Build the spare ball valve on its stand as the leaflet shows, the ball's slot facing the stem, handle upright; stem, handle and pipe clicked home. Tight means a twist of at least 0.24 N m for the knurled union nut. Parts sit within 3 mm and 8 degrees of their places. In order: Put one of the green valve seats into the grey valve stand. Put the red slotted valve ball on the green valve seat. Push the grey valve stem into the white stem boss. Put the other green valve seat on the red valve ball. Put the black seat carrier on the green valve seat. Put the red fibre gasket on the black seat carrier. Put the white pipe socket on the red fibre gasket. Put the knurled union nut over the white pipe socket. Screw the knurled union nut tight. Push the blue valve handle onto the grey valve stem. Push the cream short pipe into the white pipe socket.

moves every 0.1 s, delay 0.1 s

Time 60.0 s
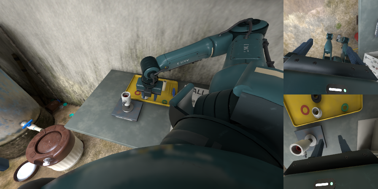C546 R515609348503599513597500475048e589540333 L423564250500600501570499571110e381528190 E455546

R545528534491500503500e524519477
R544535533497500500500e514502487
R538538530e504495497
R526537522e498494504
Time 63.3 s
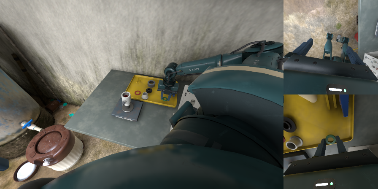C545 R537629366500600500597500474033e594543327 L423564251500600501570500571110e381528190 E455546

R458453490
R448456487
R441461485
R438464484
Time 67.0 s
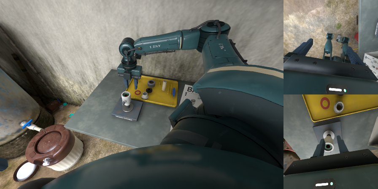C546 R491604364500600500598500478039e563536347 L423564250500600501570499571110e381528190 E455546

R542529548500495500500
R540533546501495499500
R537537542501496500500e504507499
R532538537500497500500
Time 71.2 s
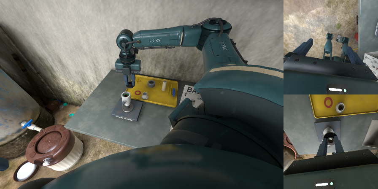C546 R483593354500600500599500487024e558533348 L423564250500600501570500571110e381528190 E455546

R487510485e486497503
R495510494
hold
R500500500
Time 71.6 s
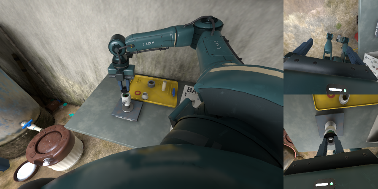C546 R479596350500600500599500487024e554532349 L423565250500600501570500571110e381528190 E455546

hold
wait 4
R500511501
R500521501
R500522500
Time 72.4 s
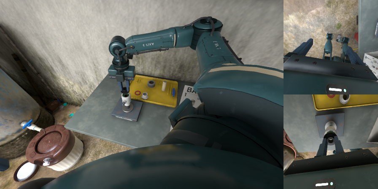C546 R479601350500600500599500487024e554534349 L423565250500600501570499571110e381528190 E455546

R500516500
R500509500500500500500
hold
hold
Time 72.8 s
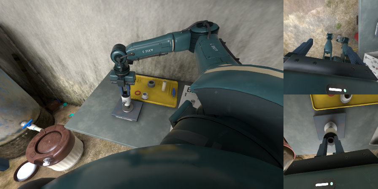C546 R479605351500600500599500487024e553535349 L423565251500600501570499571110e381528190 E455546

R500500500500500500511
hold
hold
hold
hold
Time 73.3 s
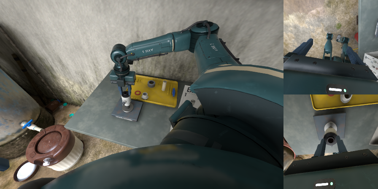C546 R479605350500600500599500487035e553535349 L423565250500600501570500571110e381528190 E455546

hold
R500490502500500500523
R502483506
R506488517
R511503528
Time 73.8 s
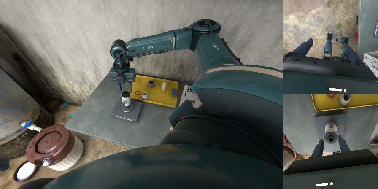C545 R480601354500600500599500487054e555534349 L423565251500600501570499571110e381528190 E455546

R515519539
R518531545
R519539547
R518543547
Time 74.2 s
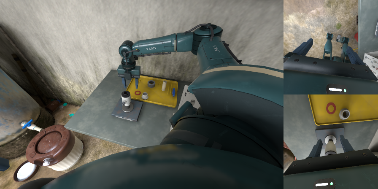C546 R487612371500600499599500487058e557539349 L423565250500600501570499571110e381528190 E455546

R516545543e488513503
R514544536
R509538524
R505530513
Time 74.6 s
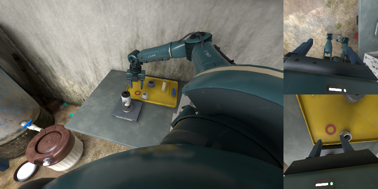C546 R493629386500600499599500487058e552545350 L423564250500600501570500571110e381528190 E455546

R501516505
R500506501
hold
hold
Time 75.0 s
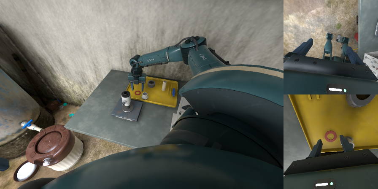C546 R493634388500600500599500487058e550547350 L423564250500600501570499571110e381528190 E455546

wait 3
R500507499
R499515499
R499518499
R500514499
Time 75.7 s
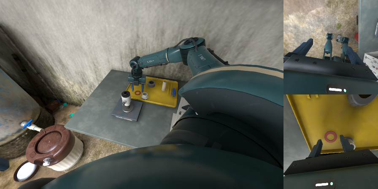C546 R493638387500600500599500487058e549549350 L423564250500600501570500571110e381528190 E455546

R500507499
R500502500
hold
hold
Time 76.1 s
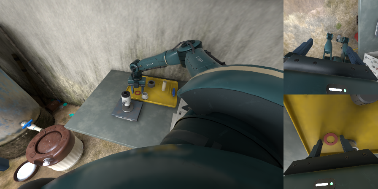C546 R493640387500600500599500487058e548550350 L423564250500600501570500571110e381528190 E455546

R500500500500500500460
R500500500500500500460
R500500500500500500460
R500500500500500500460
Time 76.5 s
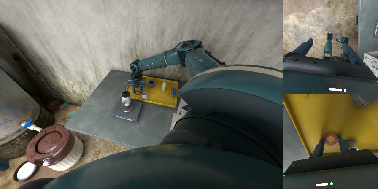C546 R493640387500600500599500487044e548550350 L423564250500600501570500571110e381528190 E455546

R500500500500500500490
R500500500500500500490
R500500500500500500490
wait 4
R499484497
R497467492
R492452482
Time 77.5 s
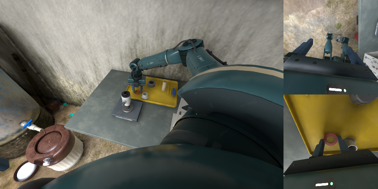C546 R492634386500600500599500487043e551547350 L423564250500600501570500571110e381528190 E455546

R489446472
R486445464
R484445459e510478497
R483448455e505479498
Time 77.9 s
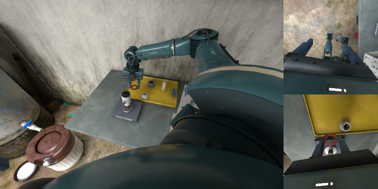C546 R487611372500600501599501487043e557538349 L423564250500600501570500571110e381528190 E455546

R483453455
R484463458
R486474463500500500500
R490491474
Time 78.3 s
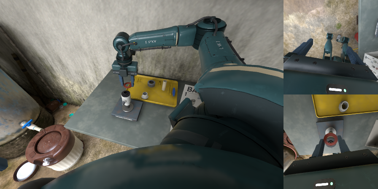C546 R481595355500600501599500487043e556532349 L423564250500600501570500571110e381528190 E455546

R494504484
R497508493
hold
hold
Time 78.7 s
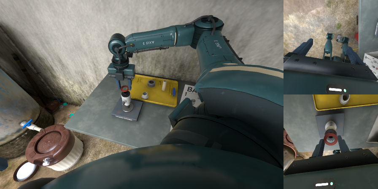C546 R479596350500600500599500487043e554532349 L423564250500600501570500571110e381528190 E455546

hold
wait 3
R500510500
R501520501499500499500
R501522501
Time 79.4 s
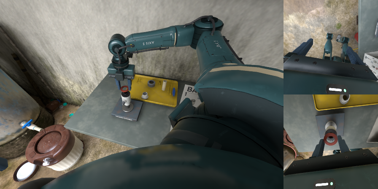C546 R479599350500600500599500487043e554533349 L423564250500600501570499571110e381528190 E455546

R500516500
R499508499
hold
hold
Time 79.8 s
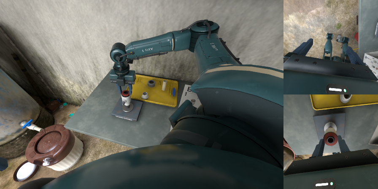C546 R479604350501600500599499487043e553535350 L423564250500600501570499571110e381528190 E455546

hold
R500500500500500500510
hold
hold
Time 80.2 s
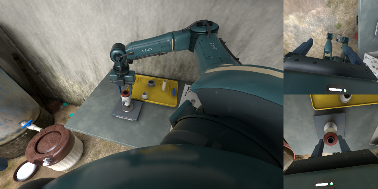C546 R479604350501600500599499487053e553535349 L423564250500600501570500571110e381528190 E455546

hold
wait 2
R500486501
R500474501
R502471502e506487498
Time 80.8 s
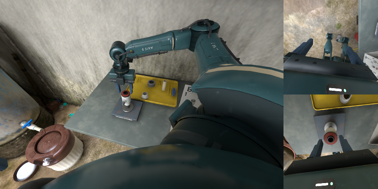C546 R479599351501600500599499487053e553533349 L423564250500600501570500571110e381528190 E455546

R506478505
R514492513
R521507521500500500500
R529522528
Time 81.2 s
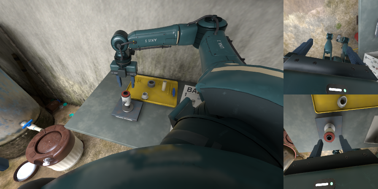C546 R484595356501600500599499487053e559532348 L423564251500600501570499571110e381528190 E455546

R533532532
R534539533
R533541532
R530543529
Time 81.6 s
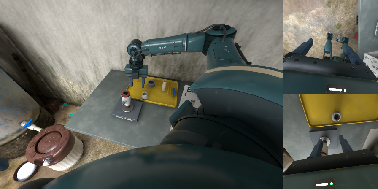C546 R498610369501600499599499487053e567538345 L423564250500600501570499571110e381528190 E455546

R525541524
R517535516
R509527509
R503515503e498500501
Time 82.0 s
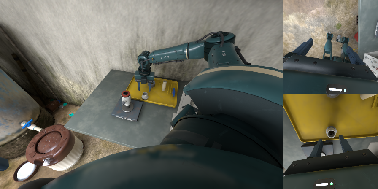C546 R506625376501600500599499487053e568542345 L423564250500600501570499571110e381528190 E455546

hold
hold
hold
R500500500500500500495
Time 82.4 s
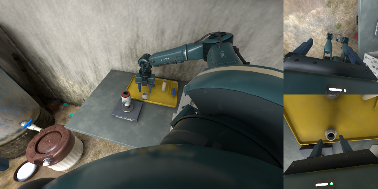C546 R506627377500600500599500487053e567542345 L423564250500600501570500571110e381528190 E455546

hold
hold
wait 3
R500509500
R501517500
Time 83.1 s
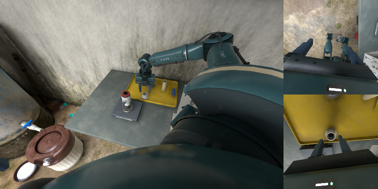C546 R506627377500600500599500487048e567542345 L423564250500600501570500571110e381528190 E455546

R501519500
R500514500
R500508500500500501500
hold
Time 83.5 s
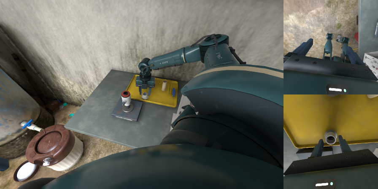C546 R506634377500600500599500487048e565544346 L423564250500600501570500571110e381528190 E455546

hold
hold
R500500500500500500460
R500500500500500500460
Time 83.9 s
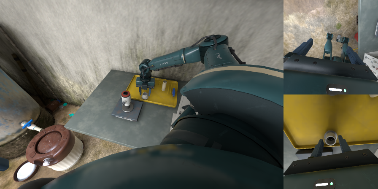C546 R506634377500600500599500487045e566544346 L423564250500600501570499571110e381528190 E455546

R500500500500500500460
R500500500500500500464
hold
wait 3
R500483500
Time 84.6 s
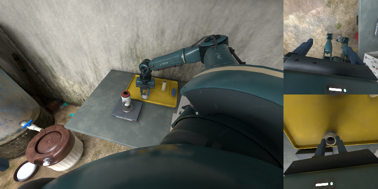C546 R506634377500600500599500487033e566544346 L423564250500600501570500571110e381528190 E455546

R498465499
R492450493
R484445484
R475443476
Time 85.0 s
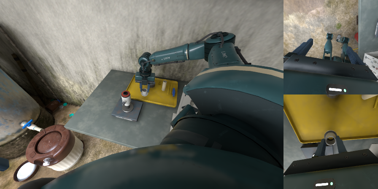C546 R504619375499600500599501487033e570540344 L423564250500600501570500571110e381528190 E455546

R469445470e488482504
R464449466
R463454465
R465464467
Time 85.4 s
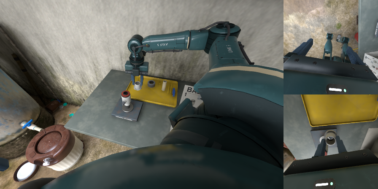C546 R491596362500600500599500487033e563533347 L423564250500600501570500571110e381528190 E455546

R470475471
R479492479
R488506488
R495508495
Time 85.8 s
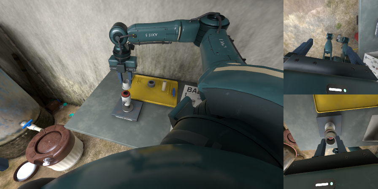C546 R480589351500600500599500487033e555530349 L423564251500600501570499571110e381528190 E455546

R498504499
hold
hold
hold
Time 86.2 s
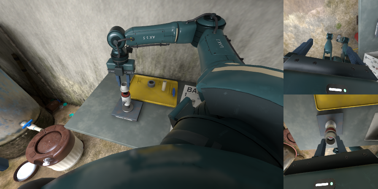C546 R479590350500600499599500487033e555530349 L423564250500600501570500571110e381528190 E455546

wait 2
R500509500
R499518500
R499520499
R500514500
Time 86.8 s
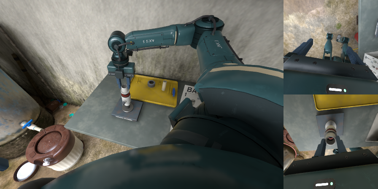C546 R479596350500600499599500487033e554532349 L423564250500600501570500571110e381528190 E455546

R500507500
hold
hold
hold
R500500500500500500511
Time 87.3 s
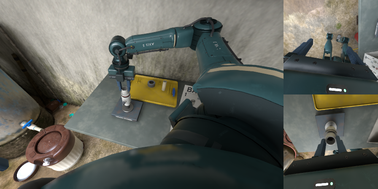C546 R479598350500600500599500487033e554533349 L423564250500600501570500571110e381528190 E455546

hold
hold
hold
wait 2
R501489502500500500528
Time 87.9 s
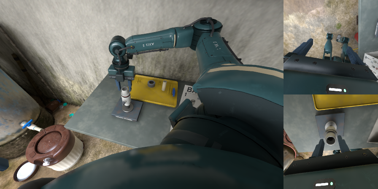C546 R479598350500600500599500487044e554533349 L423564250500600501570500571110e381528190 E455546

R504479505
R511482516500502500500
R519494528500503499500e516498496
R527507539500504500500e518501495
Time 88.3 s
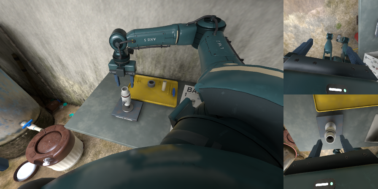C545 R482592355500600500599500486068e558532348 L423564251500600501570499571110e381528190 E455546

R532516546500505500500
R535523550500506500500
R535527550500507500500
R534530549501507500500
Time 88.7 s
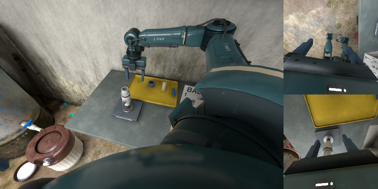C546 R495599374500600499598500478072e565535346 L423564250500600501570499571110e381528190 E455546

R533532548501507499500
R533534548500507499500
R531535546500507500500
R529537542501506500500
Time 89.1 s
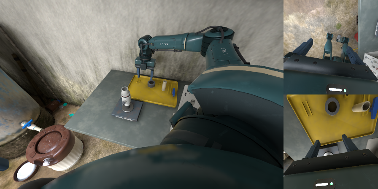C546 R509612395500600499595499468072e563540347 L423564250500600501570499571110e381528190 E455546

R525538536501505500500
R516534525
R508528514501502500500
R502516506
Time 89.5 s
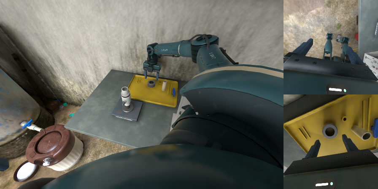C546 R518627408500600499593500463072e556547349 L423564250500600501570500571110e381528190 E455546

hold
hold
R500500500
hold
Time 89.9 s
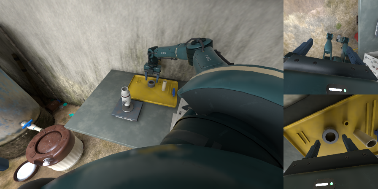C546 R519630409500600500593500462072e556548349 L423564250500600501570499571110e381528190 E455546

hold
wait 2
R500509500
R500518501
R500520501
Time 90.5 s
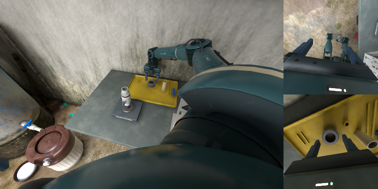C546 R519633409500600500593500462072e554549349 L423564250500600501570499571110e381528190 E455546

R500515501
R500508500
R500503500
hold
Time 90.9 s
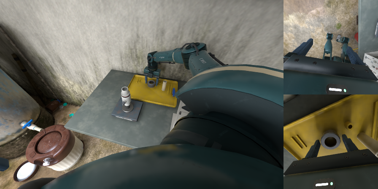C546 R519637409500600500593500462072e552552349 L423564250500600501570500571110e381528190 E455546

hold
R500500500500500500460
R500500500500500500460
R500500500500500500460
R500500500500500500460
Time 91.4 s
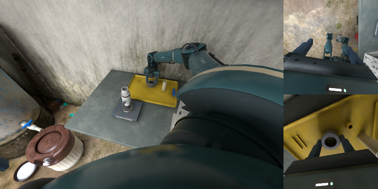C546 R519637409500600500593500462058e552552349 L423564250500600501570500571110e381528190 E455546

R500500500500500500490
R500500500500500500490
R500500500500500500490
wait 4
R499484499500497500500e506488500
R497466496500493500500e514480500
R490451487500488501500e523474497
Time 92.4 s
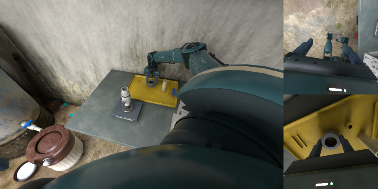C546 R519633409500600501594500465057e555547349 L423564250500600501570500571110e381528190 E455546

R484446476499482500500e525474495
R478447467500477500500
R473451460500474500500
R470456456499472500500
